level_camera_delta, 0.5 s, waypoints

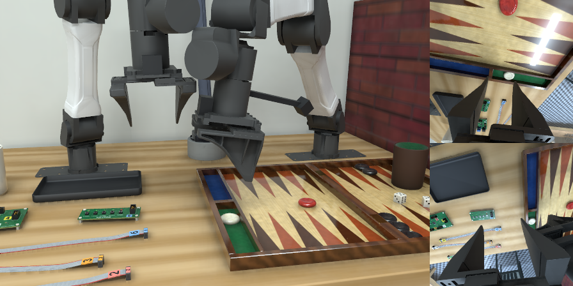R -105 136 674, 2 100 3, 98 -2 19, 75. L 50 213 628, -15 99 -2, 16 0 -99, 50. Camera 298, 0 26 97, 100 0 0

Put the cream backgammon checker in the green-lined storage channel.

R500500500 L501500501500500500499
